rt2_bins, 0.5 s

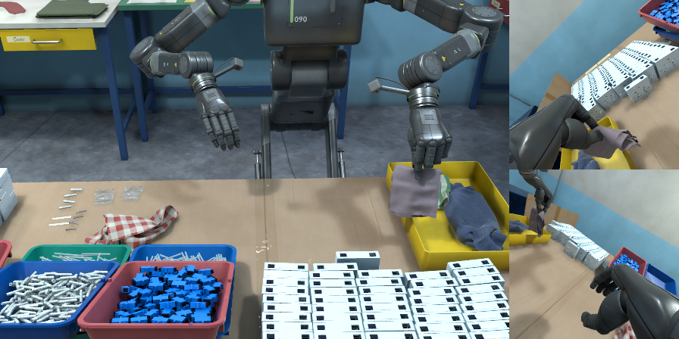R 463 -245 163, 29 25 -93, 91 23 34, 44, tips 15 17 124, 21 77 125, 4 76 125, -13 77 122, -27 79 109. L 661 156 185, 17 -1 -99, -99 1 -17, 0, tips 14 -37 126, 17 -51 126, 6 -45 63, -10 -43 56, -22 -42 51. Base. Camera 1618 -215 808, -85 2 -53, 3 100 -1

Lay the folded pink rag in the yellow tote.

0 128 128 128 128 128 128 137 128 128 128 128 128 128 128 128 128 128 128 128 128 128 128 157 156 126 130 132 129 255 128 128 128 128 128 128 128 128 128 128 128 128 128 128 128 128 128 128
